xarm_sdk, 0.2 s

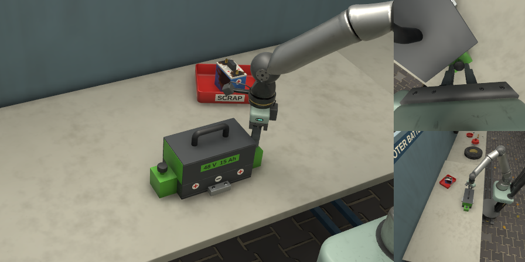R 468 174 923, -1 0 -100, 84 -55 0, 24. Camera -519 916 1918, 68 -39 -63, -45 -89 6
arm.set_servo_cartesian([468.4, 174.2, 922.5, -179.8, 0.3, 56.8])
arm.set_gripper_position(187)

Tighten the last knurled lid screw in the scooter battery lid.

arm.set_servo_cartesian([468.7, 176.4, 922.5, -180.0, -0.2, 39.8])
arm.set_gripper_position(142)
